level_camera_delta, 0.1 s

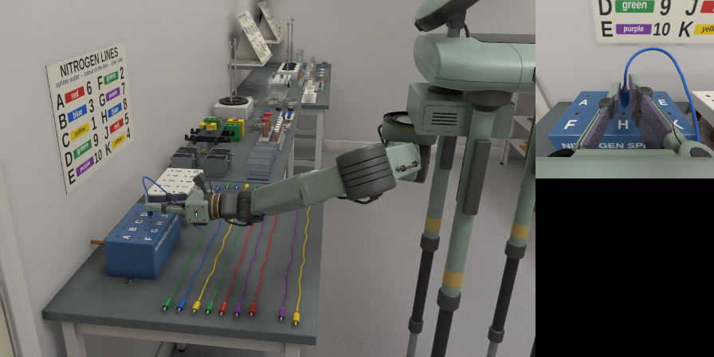R -280 535 1106, -99 5 13, 13 0 99, 12. Base. Camera 1443, 0 38 92, 100 -1 0

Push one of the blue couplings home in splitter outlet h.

R500501500500500500488 B500500500
